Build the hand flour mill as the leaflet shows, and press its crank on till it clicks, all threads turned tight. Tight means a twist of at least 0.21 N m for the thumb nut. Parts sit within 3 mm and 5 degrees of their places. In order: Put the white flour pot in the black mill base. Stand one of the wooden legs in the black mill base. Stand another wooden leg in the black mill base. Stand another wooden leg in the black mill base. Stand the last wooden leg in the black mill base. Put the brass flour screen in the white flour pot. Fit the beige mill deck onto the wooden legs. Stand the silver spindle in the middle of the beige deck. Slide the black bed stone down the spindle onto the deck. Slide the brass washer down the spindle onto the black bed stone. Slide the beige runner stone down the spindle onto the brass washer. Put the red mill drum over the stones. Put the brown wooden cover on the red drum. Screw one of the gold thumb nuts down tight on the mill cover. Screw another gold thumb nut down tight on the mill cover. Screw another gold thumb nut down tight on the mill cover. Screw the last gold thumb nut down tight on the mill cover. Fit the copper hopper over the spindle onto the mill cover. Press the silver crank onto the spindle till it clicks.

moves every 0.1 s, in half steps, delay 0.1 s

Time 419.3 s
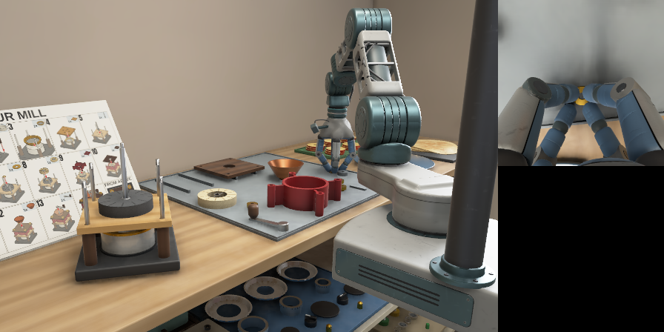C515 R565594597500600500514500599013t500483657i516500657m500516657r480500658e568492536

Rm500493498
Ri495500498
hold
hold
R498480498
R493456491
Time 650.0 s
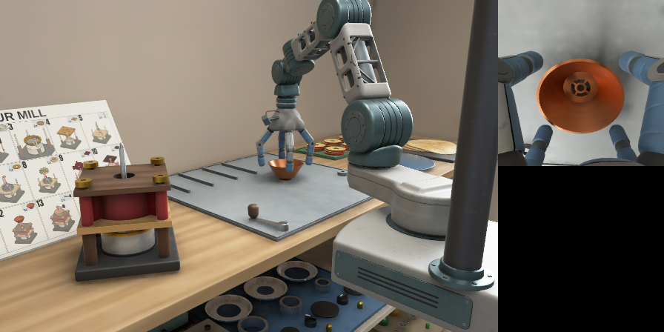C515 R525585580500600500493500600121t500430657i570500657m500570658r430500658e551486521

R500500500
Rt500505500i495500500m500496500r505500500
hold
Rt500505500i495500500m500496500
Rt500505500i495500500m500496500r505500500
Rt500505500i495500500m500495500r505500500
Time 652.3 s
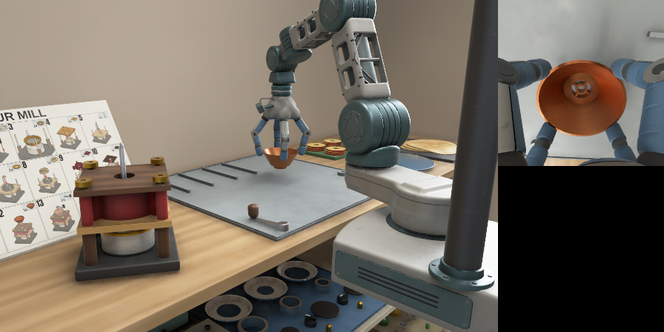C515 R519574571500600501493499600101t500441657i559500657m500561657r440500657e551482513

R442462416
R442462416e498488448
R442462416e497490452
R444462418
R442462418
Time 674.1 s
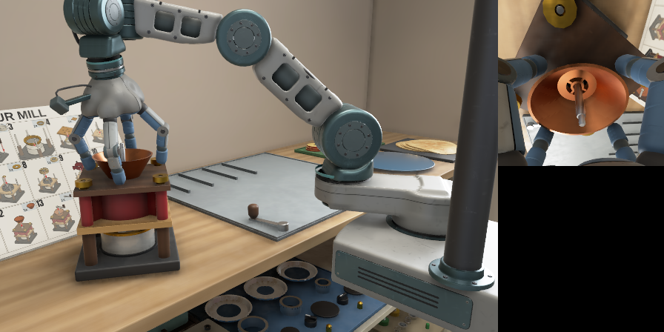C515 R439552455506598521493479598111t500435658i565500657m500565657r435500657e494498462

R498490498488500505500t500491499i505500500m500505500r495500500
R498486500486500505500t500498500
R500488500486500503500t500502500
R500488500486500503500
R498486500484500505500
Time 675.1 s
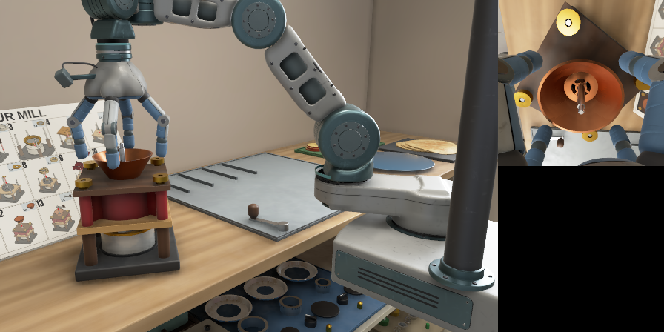C515 R438547453500600500494500600122t500429657i570500657m500570657r430500657e501491466

hold
hold
R500476498500500502500
R502450500502498506500
R514424501501494512500
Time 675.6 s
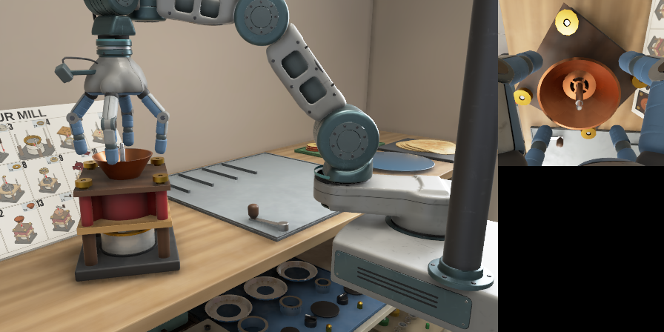C515 R438544454499600499494500600122t500429657i570500657m500570657r430500657e503489465

R522416508501490516500e574458473
R516442507501492512500e554472472
R504476502e524490468
R496496498e508498467
Re506498472
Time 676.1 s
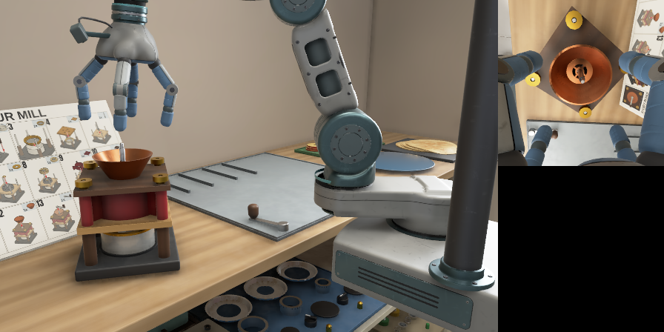C515 R441532454490599500489499599122t500429657i570500657m500570657r430500657e517481457

hold
hold
hold
hold
hold
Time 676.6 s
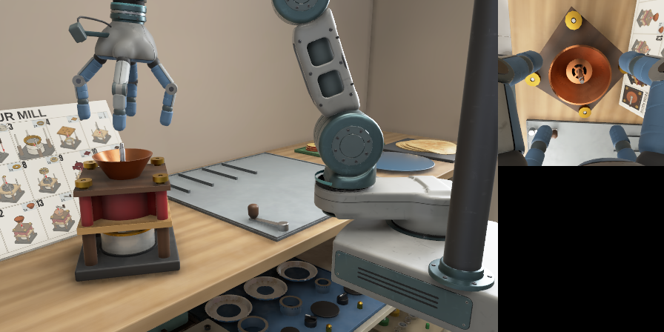C515 R441531454490600500489499599122t500429657i570500657m500570657r430500657e518481454

Re497502490
R506502502500496502500t500512500i487500500m500488500r513500500e500500504
R520504507502488502500e514496533
R531508512502484502500t500512500i487500500m500488500r513500500e544486533
R537512515502482502500t500512500i487500500m500488500r512500500e539490567
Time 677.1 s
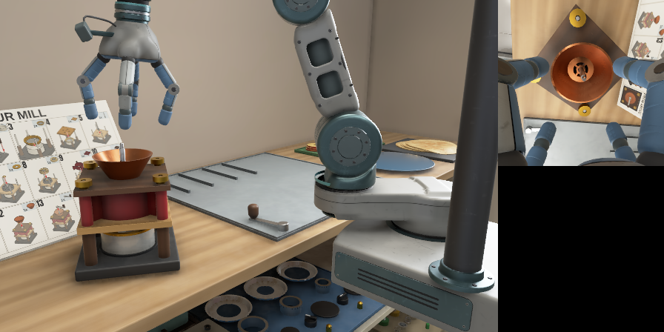C515 R443531455489599500483498599102t500440657i560500657m500561657r440500657e518481456

R543512513506480502500t500512500i488500500m500488500r512500500e537496571
R549514517504476500500t500512500i488500500m500488500r512500500e542498563
R561516518504470500500t500512500i488500500m500488500r512500500e558492554
R573526519506460500500t500512500i488500500m500488500r512500500e575488551
R584538526506450498500t500512500i488500500m500488500r512500500
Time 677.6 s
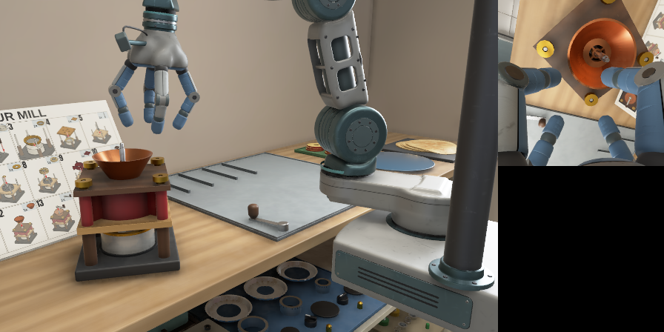C515 R454535459488599501463495593068t500458658i543500657m500545658r456500657e530479469

R594542533506444498500t500512500i489500500m500488500r512500500
R596542533506444496500t500505500i490500500m500489500r506500500
R594544531506444494500t500505500i495500500m500495500r505500500
R594544533505444492500t500501500i499500500r501500500
R596544535503444490500t500505498i496500498m500495498r507500498
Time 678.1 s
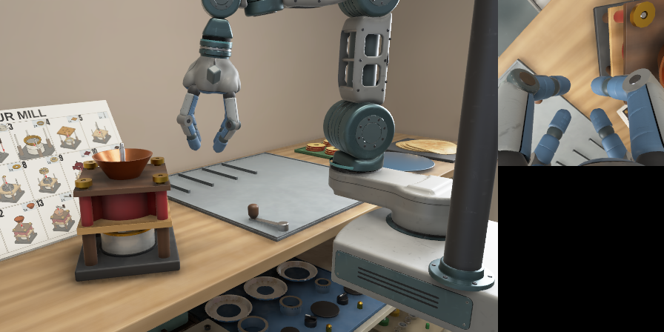C515 R479547468489599502422490562041t500470658i530500657m500530658r469500657e554476482

R594544533503444488500t500501500i499500500m500498500r501500500
R592544533501446488500t500504499i494500498m500494498r505500498
R590548532497446486500t500505498i491500497m500491497r508500497
R586556532495448486500t500499501i501500501m500501501r500500501
R574566527493456487500
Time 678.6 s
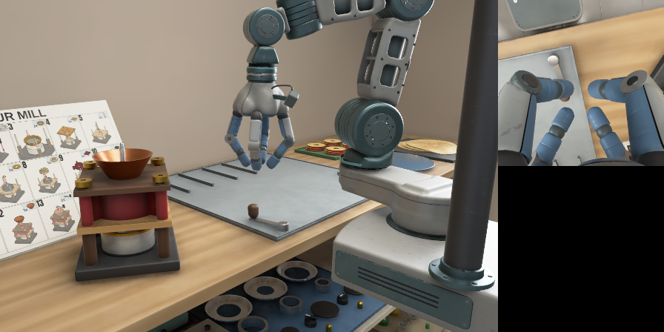C515 R504560477499600499401499515028t500476656i523500655m500523655r476500655e573478489

R555576520495468490500
R535574513496480494500t500498500
R516562505498490498500e477492508
R506542502m500501500e475494508
R502518502500500500500
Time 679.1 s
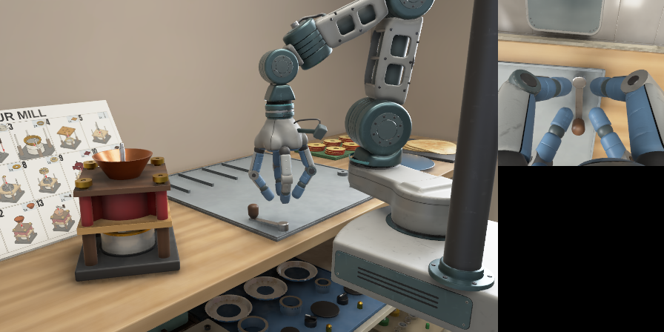C515 R515578481505600496400505492038t500471657i528500657m500528658r472500657e574477491

hold
hold
hold
R500520500500502500500
R502542500500504500500
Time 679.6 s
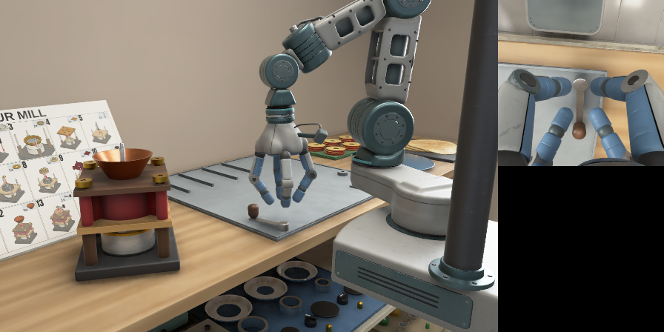C515 R515579481505600495400505492038t500471657i528500657m500529658r472500657e573476491

R502552502500504500500e466500504
R502550502e464502505
R502544500e466504502
R498536498e472504498
R500522500e486504499
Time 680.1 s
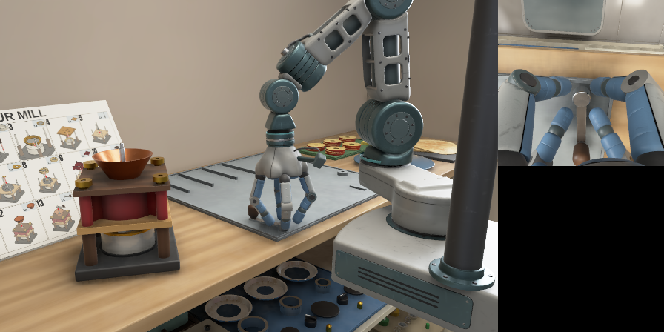C515 R515592481506600495400505494039t500471657i528500657m500529658r472500657e564477491

R502506502500502500500
Rt500504500i496500500m500494500r505500500
R500502500500500500500
Rt500504500r505500500
Rt500504500i496500500m500494500r505500500
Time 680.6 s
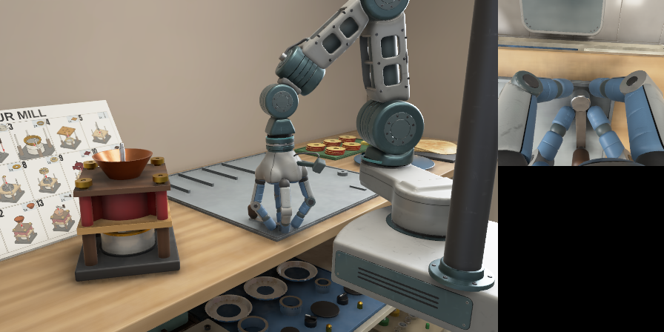C515 R515594481505600495400505495031t500475657i526500657m500524658r476500658e562477491

Rt500504500i496500500m500494500r505500500
Rt500504501i496500501m500494500r505500500
Rt500504500i496500500m500500499r500500499
Rt500505500i496500500
Rt500501500i495500500r500500499
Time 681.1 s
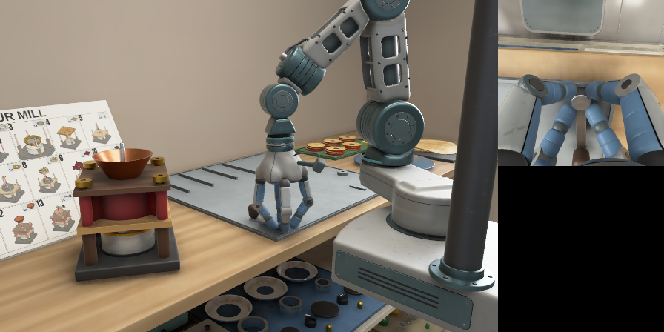C515 R515594481506600495400505495023t500480658i521500657m500521658r478500658e562477491

Ri495500500
Rt500504498i495500498m500492497r506500498
Rt500513493i483500490m500479490r520500490
Rt500521488i471500481m500469481r531500481
Rt500522487i468500478m500467478r534500478
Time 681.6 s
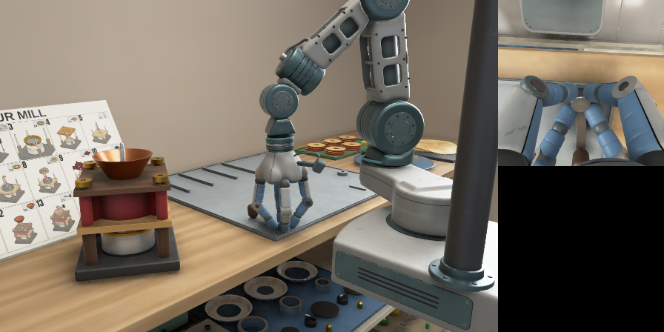C515 R515594481505600495400505495018t500483656i517500656m500520657r480500657e562477491

Rm500467478
Ri470500479
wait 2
R500478500
R498452498500502500500
R490428495500508500500
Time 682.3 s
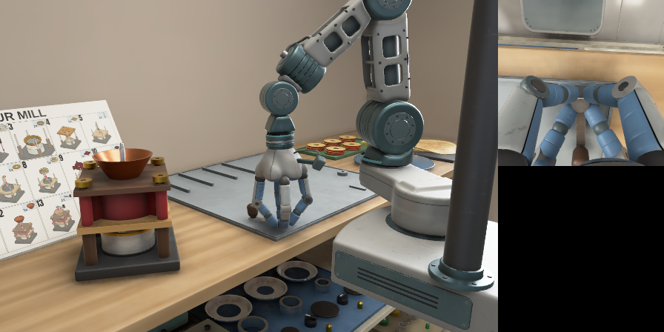C515 R515591481505600495400505495017t500484656i516500656m500519657r480500657e563477491

R480412493502514498500
R463408487502528498500
R449414482504542498500i471500481
R433426477504554498500
R420438472506564498500
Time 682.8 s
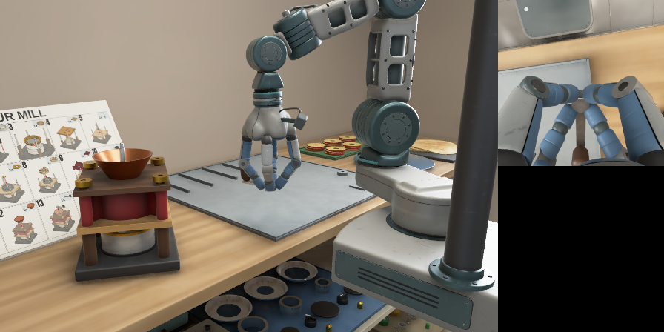C515 R506568478505600496402505520017t500484656i516500656m500519657r480500657e570476492

R412448470506570498500
R410454468506572498500
R410456470504572500500e423508481
R410456470504572502500e425510481
R412456470506572502500
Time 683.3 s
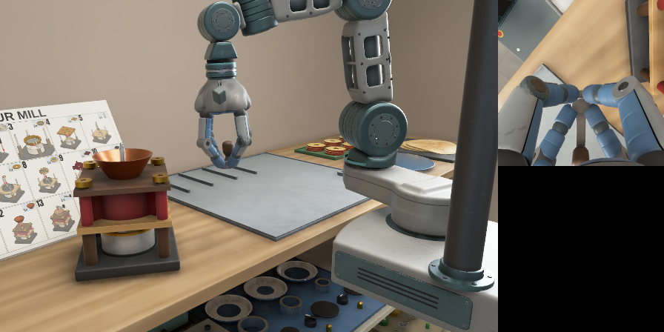C515 R483555470504600498435505576017t500484656i516500656m500520657r480500657e552477487

R410456468506574502500
R410456466504574502500
R414458470502570502500t500520489m500466477r534500478
R433466477502556502500
R451476483502540502500
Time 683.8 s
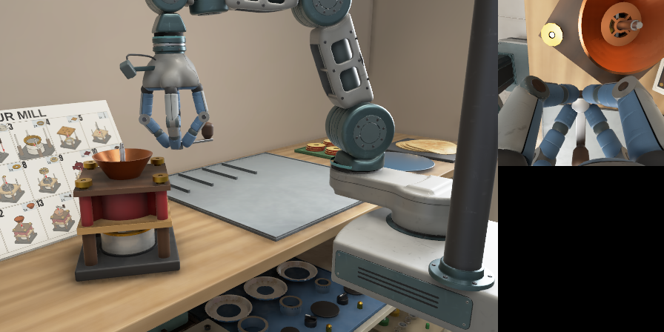C515 R459543462502600499495501600017t500484656i516500656m500519657r480500657e530481478

R461478485502532502500
R461478487502530502500e463498457
R463482487500528500500e466494437
R469484488500524500500e475494426
R476482492502520500500e483498427
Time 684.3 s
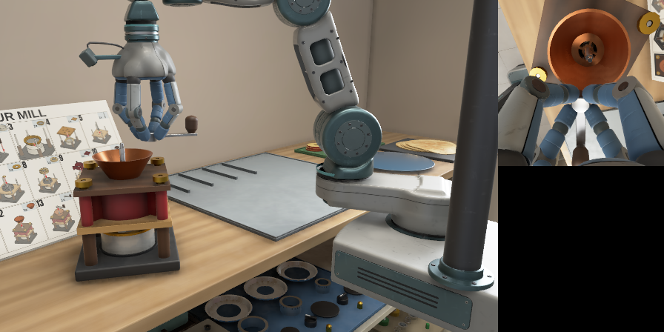C515 R449539458501600499524501597017t500484656i516500656m500519657r480500657e520481467

R480482495502516500500e485502435
R480480493500516500500e481508455
R478482492500516502500
R478488496500516502500t500519489i472501482r534501477
R480490497500518500500
